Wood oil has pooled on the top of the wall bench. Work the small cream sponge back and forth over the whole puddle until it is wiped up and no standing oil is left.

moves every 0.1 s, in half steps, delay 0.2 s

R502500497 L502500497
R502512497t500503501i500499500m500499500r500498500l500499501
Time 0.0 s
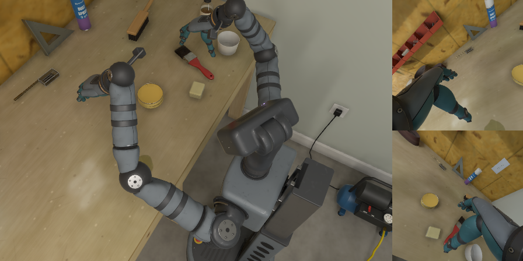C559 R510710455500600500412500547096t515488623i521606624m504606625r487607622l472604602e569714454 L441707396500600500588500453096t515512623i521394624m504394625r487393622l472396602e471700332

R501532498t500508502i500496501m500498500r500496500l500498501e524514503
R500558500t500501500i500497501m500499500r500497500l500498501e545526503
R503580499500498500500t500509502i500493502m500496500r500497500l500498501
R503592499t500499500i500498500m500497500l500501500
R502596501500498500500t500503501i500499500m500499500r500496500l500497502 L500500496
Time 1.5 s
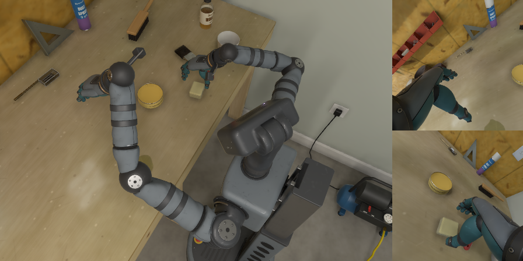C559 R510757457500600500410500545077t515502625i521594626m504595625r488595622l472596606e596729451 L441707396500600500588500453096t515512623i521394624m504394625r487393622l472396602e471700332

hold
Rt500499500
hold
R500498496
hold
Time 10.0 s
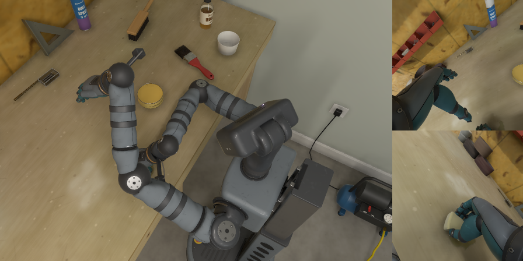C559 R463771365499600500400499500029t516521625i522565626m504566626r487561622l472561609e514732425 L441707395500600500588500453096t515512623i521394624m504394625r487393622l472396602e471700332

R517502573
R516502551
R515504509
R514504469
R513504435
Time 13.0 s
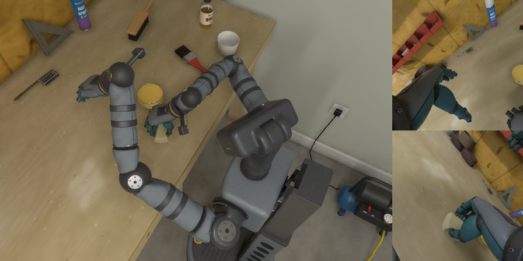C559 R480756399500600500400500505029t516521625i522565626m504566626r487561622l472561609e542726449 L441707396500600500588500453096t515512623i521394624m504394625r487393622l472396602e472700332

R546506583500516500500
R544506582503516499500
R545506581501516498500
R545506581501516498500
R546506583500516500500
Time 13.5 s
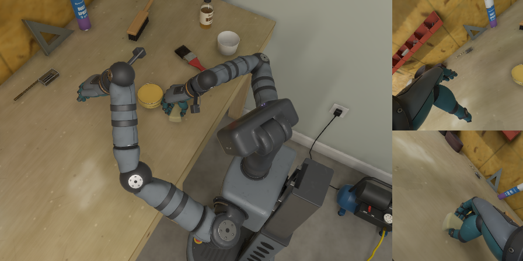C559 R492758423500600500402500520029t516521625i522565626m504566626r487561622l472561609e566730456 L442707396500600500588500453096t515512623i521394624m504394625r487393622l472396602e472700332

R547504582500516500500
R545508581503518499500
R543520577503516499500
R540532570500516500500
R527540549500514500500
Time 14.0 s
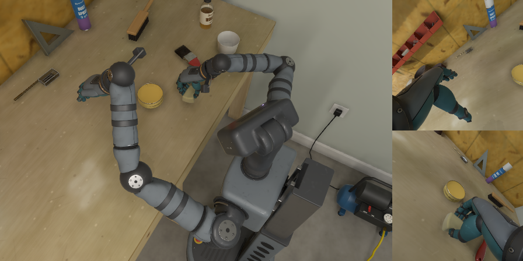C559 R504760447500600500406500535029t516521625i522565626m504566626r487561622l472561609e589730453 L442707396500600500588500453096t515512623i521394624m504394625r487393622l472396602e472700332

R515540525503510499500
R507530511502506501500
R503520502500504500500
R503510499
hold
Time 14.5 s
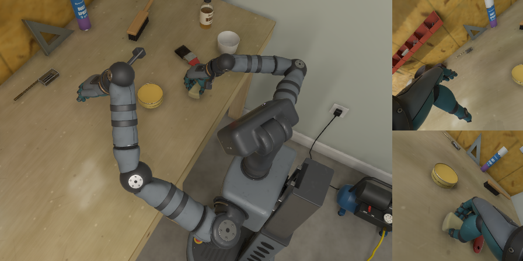C559 R509770457500600500410500544029t516521625i522565626m504566626r487561622l472561609e598730450 L441707396500600500588500453096t515512623i521394624m504394625r487393622l472396602e472700332

hold
R502502497
Rr500498500
Rt499501499i500503500m500504500r500505501l499506501
Rt498493499i500513500m500513500r500514501l499515502
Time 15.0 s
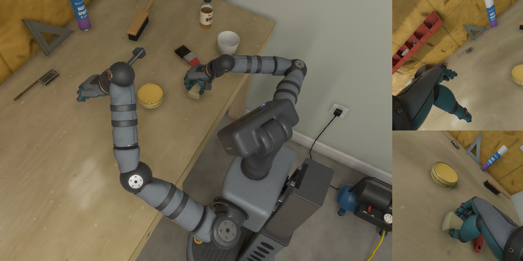C559 R509770457500600500411500545029t516521625i522565626m504566626r487561622l472561609e598730450 L441707396500600500588500453096t515512623i521394624m504394625r487393622l472396602e472700332

Rt499488500i499519500m500514500r500518500l500523501
Rt499489499i499517499m501516499r500520498
Rt499492499i500509499m500509499l501512498
Rt500497500r500507499
Rm500501500
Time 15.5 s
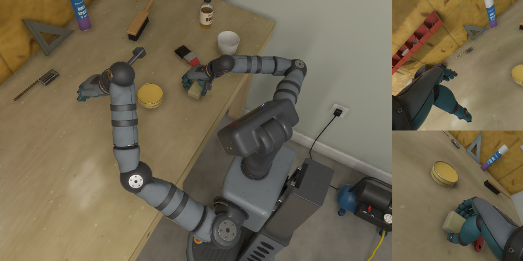C559 R510771457500600500411500545061t515509624i521585625m504584625r487583622l472584611e598730450 L441707396500600500588500453096t515512623i521394624m504394625r487393622l472396602e472700332

R499496497m500501500l500502499
R501482498t500499500i500501500m500502500r500502500l500502499
R502462497t500497500i500503500m500503500r500503500l500503499
R503436495m500503500l500503499
R510418492r500502500
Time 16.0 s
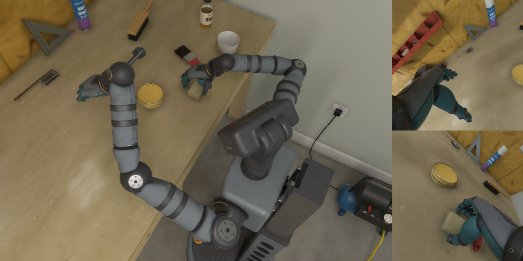C559 R510768457500600500411500545066t515506625i521587625m504587625r487588621l472589609e598730450 L441707396500600500588500453096t515512623i521394624m504394625r487393622l472396602e472700332

R525416485t500497500i500503500m500503500r500503500l500503499
R538422479m500503500l500502499
R538438479t500496499i500504500m500504500r500504500l500503499
R529458482t500497500
R515478490t500498500
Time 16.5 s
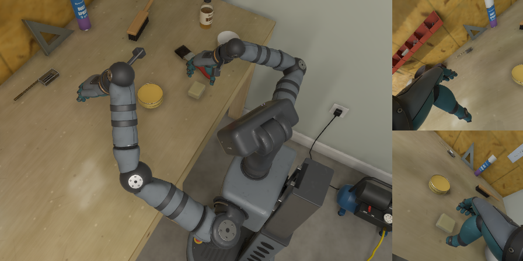C559 R516747454500600500411500545074t515502625i521592625m504592625r487592622l472593608e597729450 L441707396500600500588500453096t515512623i521394624m504394625r487393622l472396602e472700332

R505492496
hold
hold
hold
hold
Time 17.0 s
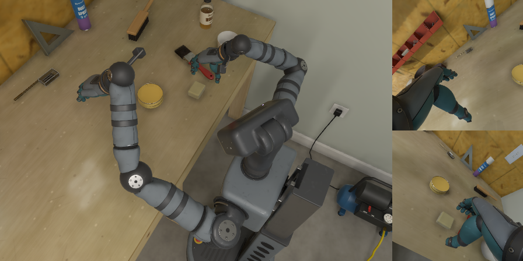C559 R519743453500600500411500545079t515500624i521594625m504594625r487595622l472596607e598728450 L441707396500600500588500453096t515512623i521394624m504394625r487393622l472396602e472700332

hold
hold
hold
hold
hold
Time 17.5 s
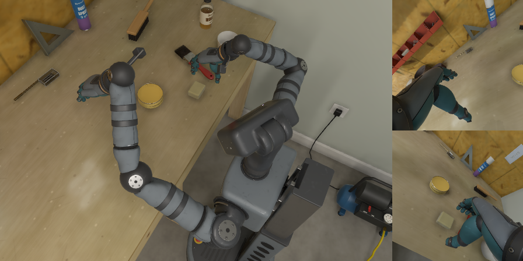C559 R519743453500600500411500545079t515500624i521594625m504594625r487595622l472596607e598728450 L441707396500600500588500453096t515512623i521394624m504394625r487393622l472396602e472700332

hold
hold
hold
hold
hold
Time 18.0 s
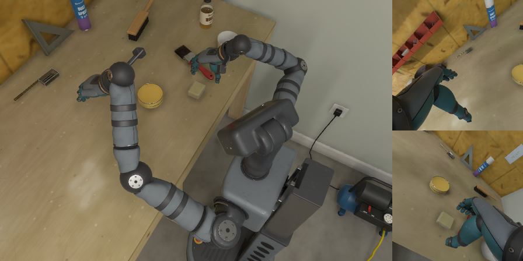C559 R519743453500600500411500545079t515500624i521594625m504594625r487595622l472596607e598728450 L441707396500600500588500453096t515512623i521394624m504394625r487393622l472396602e472700332

hold
hold
hold
hold
hold
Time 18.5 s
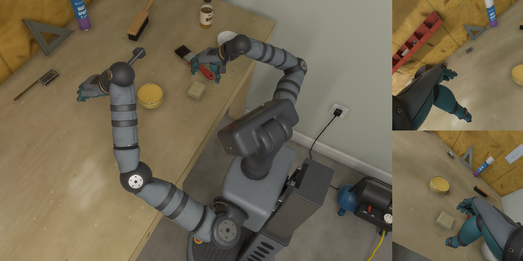C559 R519743453500600500411500545079t515500624i521594625m504594625r487595622l472596607e598728450 L441707396500600500588500453096t515512623i521394624m504394625r487393622l472396602e472700332

done
